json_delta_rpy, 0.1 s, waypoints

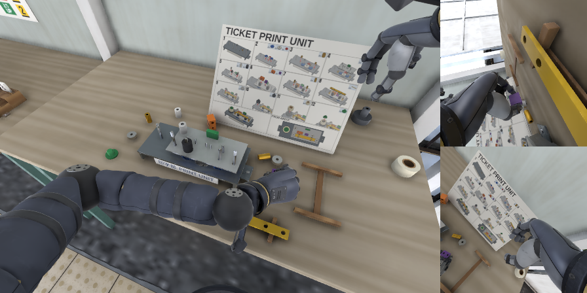R 485 -297 1135, 0 0 -100, 100 -9 0, 36, tips 15 21 125, 23 72 125, 6 73 125, -10 40 66, -21 39 59. L 434 -156 892, 83 -11 -54, 13 99 0, 11, tips 15 -29 124, 15 -66 125, 7 -45 63, -10 -43 57, -22 -42 52. Base. Head 0 50. Camera 138 -12 1375, 64 1 -77, 0 -100 -1

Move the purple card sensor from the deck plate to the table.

{"right": {"position": {"x": 0.3, "y": 0.3, "z": -0.2}, "rotation": {"roll": -0.1, "pitch": 0.0, "yaw": 0.0}, "thumb": {"thumb_x": -0.2, "thumb_y": -0.7, "thumb_z": -0.1}, "middle": {"middle_x": -0.1, "middle_y": -0.1, "middle_z": 0.0}, "ring": {"ring_x": 0.0, "ring_y": -0.2, "ring_z": 0.1}, "little": {"little_x": -0.6, "little_y": 0.3, "little_z": -0.8}}, "left": {"position": {"x": -0.1, "y": 0.5, "z": -7.6}, "rotation": {"roll": 0.0, "pitch": 0.0, "yaw": -0.1}, "grip": 0.00, "thumb": {"thumb_x": 0.1, "thumb_y": -7.4, "thumb_z": -2.1}, "index": {"index_x": 1.1, "index_y": 7.4, "index_z": -2.2}, "middle": {"middle_x": 0.0, "middle_y": 0.0, "middle_z": 1.0}, "ring": {"ring_x": -0.1, "ring_y": -0.1, "ring_z": -0.1}, "little": {"little_x": 0.4, "little_y": 0.0, "little_z": 0.1}}, "base": {"forward": 0.3, "left": 0.2, "turn_left": 0.0}, "head": {"pan": 0.5, "tilt": -0.3}}
